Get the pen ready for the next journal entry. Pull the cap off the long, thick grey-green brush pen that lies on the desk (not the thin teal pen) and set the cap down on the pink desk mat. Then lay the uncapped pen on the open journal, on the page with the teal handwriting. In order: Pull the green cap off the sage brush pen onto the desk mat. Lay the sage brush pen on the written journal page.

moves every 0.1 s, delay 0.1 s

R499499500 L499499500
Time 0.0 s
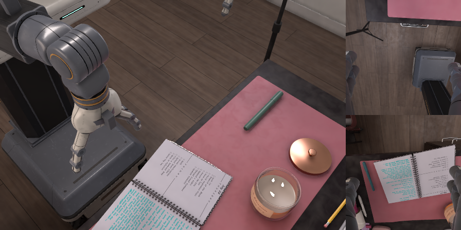C554 R467645334500600499569501572126t500425646i512574647m488574647e447588349 L546629435500600500431500428126t500575645i512426647m488426647e523574442

R499501500 L499501500
R499507500e500508500 L499507501e500508500
R499515501e500516500 L499514501e500516500
R499522501e500523501 L499521501e500522500
R499523500e500524500 L499523500e500523500
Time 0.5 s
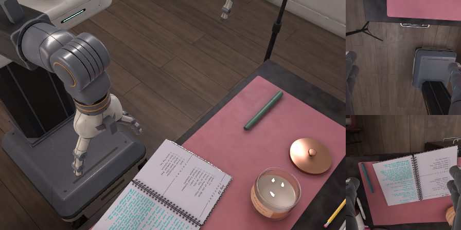C554 R467650334500600500569501572126t500425646i512574647m488574647e447592349 L546634435500600500431500428126t500575645i512426647m488426647e523578442

R499519500e500520500 L499519500e500520500
R499516500e500518500 L499516500e500518500
R499519501e500520500 L499519500e500521500
R499519501e500520500 L499519500e500521500
R499519500e500520500 L499519501e500521500
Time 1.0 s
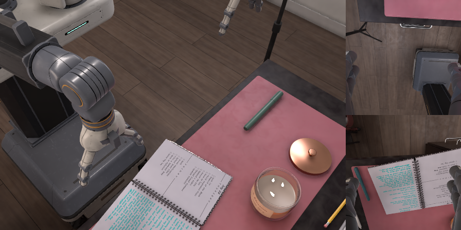C554 R467662334500600500569501572126t500425646i512574647m488574647e447603349 L546646435500600500431500428126t500575645i512426647m488426647e523589442

R500519500e500520500 L499519501e500520500
R499516500e500518500 L499516501e500518500
R499509501e500512500 L499509500e500512500
hold
hold
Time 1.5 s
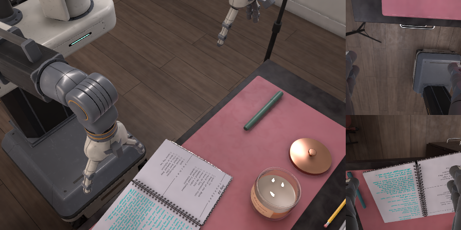C554 R467670334500600500569501572126t500425646i512574647m488574647e447613349 L546654435500600500431500428126t500575645i512426647m488426647e523599442

hold
hold
hold
L501500500500499500500t500492500i500508500m500508500
L502500499500498500500t500488500i500512500m500512500
